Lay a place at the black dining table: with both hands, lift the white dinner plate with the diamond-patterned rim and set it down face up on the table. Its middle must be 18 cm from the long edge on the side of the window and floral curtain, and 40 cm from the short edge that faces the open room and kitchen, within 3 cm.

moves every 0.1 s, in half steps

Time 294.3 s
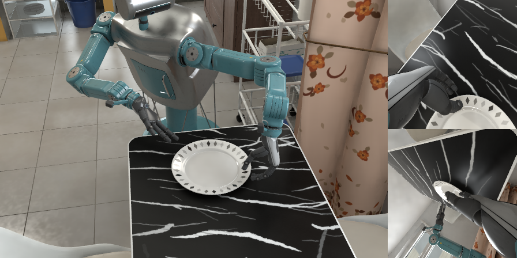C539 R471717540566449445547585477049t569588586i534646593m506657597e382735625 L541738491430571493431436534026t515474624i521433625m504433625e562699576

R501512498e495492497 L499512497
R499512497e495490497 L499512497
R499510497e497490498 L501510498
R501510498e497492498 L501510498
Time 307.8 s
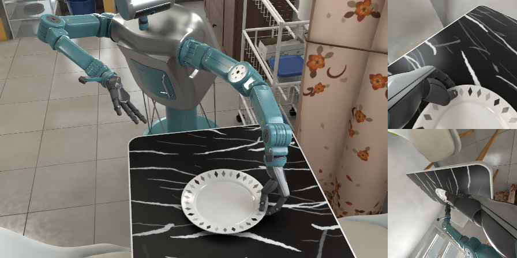C539 R445703548555449434542585469048t569588586i534643597m506657598e360685636 L548748463437570467423443528000t518448620i522435625m504439623e541695558

L573500510494478498500
L572500514496480499500
L571500516497480501500
L568498517497480501500
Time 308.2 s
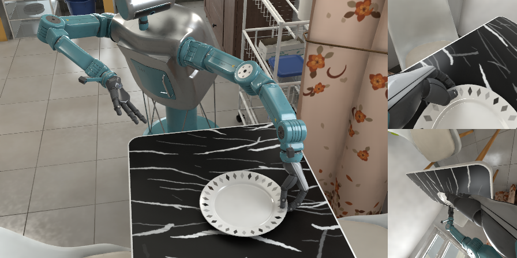C539 R445703548556449434542585469048t569588586i534643597m506657598e360685636 L563748466442568456420443517000t518448620i522435625m504439623e546697561

L563498518498480499500t500480488i499523491m501506497
L555498518498482499500
L548500518498484499500
L539500517498488499500
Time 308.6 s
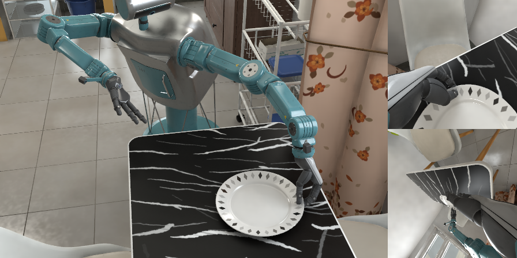C539 R445703548556449434542585469048t569588586i534643597m506657598e360685636 L576747470449568448418443506000t518448620i523435625m505439623e551697564

L532500514500490500500
L527498511500492500500
L519500508498494499500
L511502505498496499500
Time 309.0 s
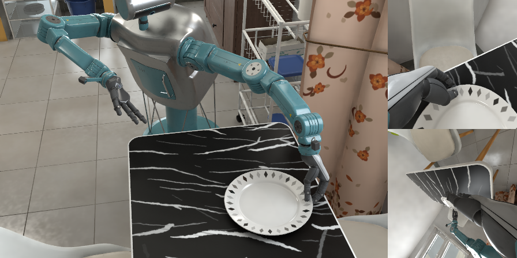C539 R445703548556449434542585469048t569588586i534643597m506657598e360685636 L581748472452568444418442501000t518448620i523435625m505439623e553698566

L506502502
L503504499
hold
L501500498
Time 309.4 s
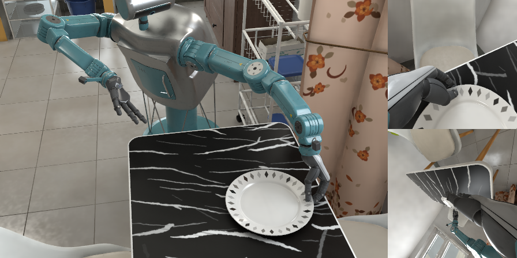C539 R445703548556449434542585469048t569588586i534643597m506657598e360685636 L582748473452567444418442501000t519448620i523435625m505439623e553698567

hold
hold
L501502498t499486492i497517494m500504498
Lt499496498i499505499m500501500
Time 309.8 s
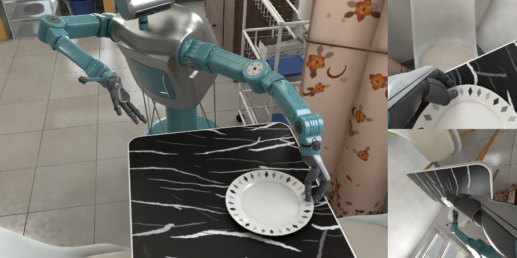C539 R445703548556449434542585469048t569588586i534643597m506657598e360685636 L582748473452567444418442501000t519448620i523435625m505439623e553698567

Lt500501500i501500500m500499500
Lt500502500i501499500m500499500
L502496501t500502500i501499499m500498499
L504496505t500503500i500498499m500498499
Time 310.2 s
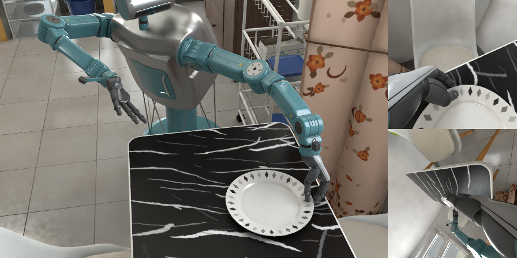C539 R445703548556449434542585469048t569588586i534643597m506657598e360685636 L582749473452568444418443501000t519450620i523432625m505437624e553698567

L509494511t499511502i500495500m500493501
L515494517t498522504i499489500m500486502
L519494522t497522504i498490500m499488502
L521494523t498517502i498496500m499495501
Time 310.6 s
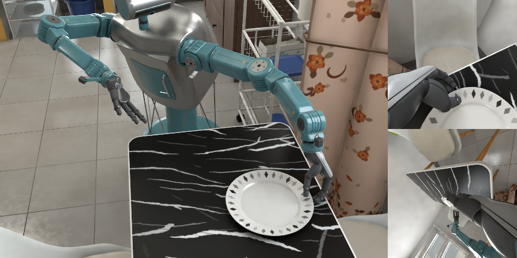C539 R445703548556449434542585469048t569588586i534643597m506657598e360685636 L585747476452567444418443501030t517468624i523422625m505425625e557698571

L519482522i499502500
L514464519497500498500t499505500i499505500m500502500
L506440516490500493500i500505500m500503500
L501424520484500492500i500504500m500503500
